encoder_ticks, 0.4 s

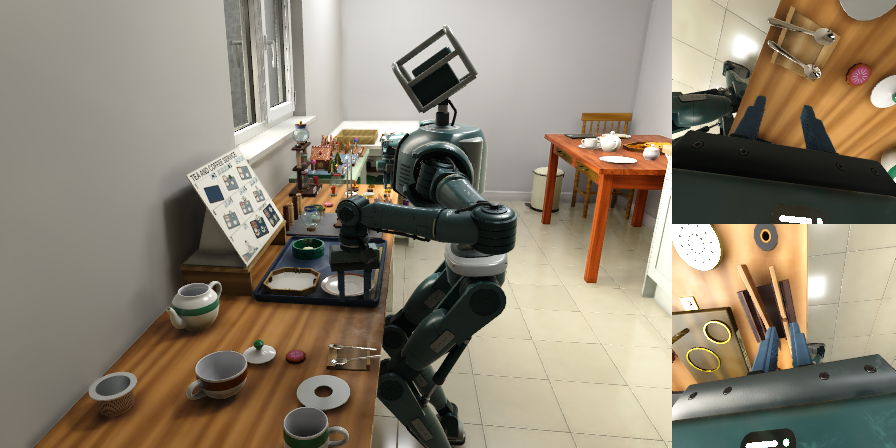R joints 123 97 -134 44 -84 80 -149, 207 -782 823, 0 0 -100, -99 -13 0, 17. L joints 102 112 -105 135 -96 90 -51, 240 420 872, 0 0 -100, 97 25 0, 47. Torso joints 332. Base. Camera 127 1466 1411, 14 -94 -33, -99 -14 -2
3449,3149,520,2551,1089,2953,354,17,3208,3318,848,3583,955,3071,1463,47,332,0,0,2048

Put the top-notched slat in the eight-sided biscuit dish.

3340,3077,364,2502,1335,2831,314,17,3207,3317,848,3583,955,3071,1463,47,332,0,0,2048
